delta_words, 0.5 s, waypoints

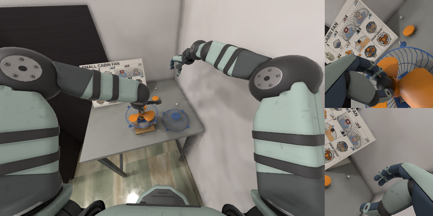R 72 321 564, -9 98 20, -48 -21 85, 48, tips 13 8 105, 20 69 105, 5 69 105, -9 34 55. L -121 462 394, -1 100 1, 40 1 -92, 20, tips 13 -21 104, 20 -54 105, 5 -54 105, -9 -36 47. Base. Camera 620, 0 75 66, 100 0 0

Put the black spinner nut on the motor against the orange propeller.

R left 1 tipaway 0 close 1t500499500i500500500m500500500r500500500 L left 1 cw 55 close 15t500488497i499506498m500506498r500500500 B500500500
